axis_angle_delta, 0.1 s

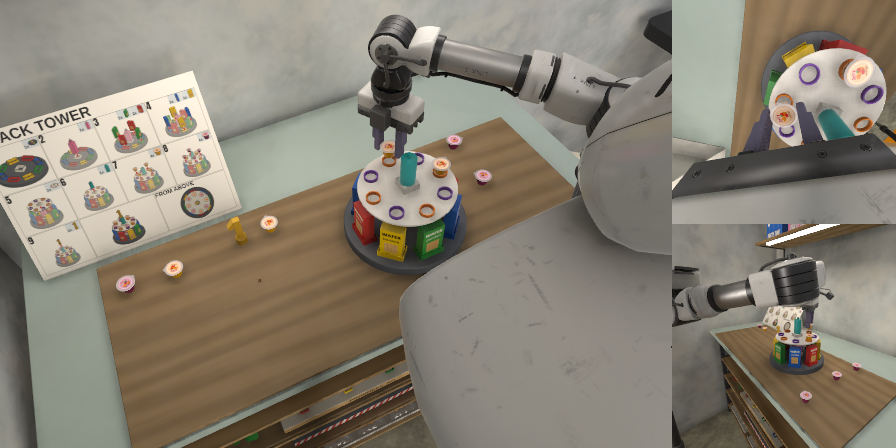R 718 -67 169, 0 0 -100, -87 -50 0, 34. Base. Camera 82 297 862, 58 -22 -78, -42 -91 -6

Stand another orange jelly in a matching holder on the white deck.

position: 0.1 -0.1 -0.6; gripper: 3.1
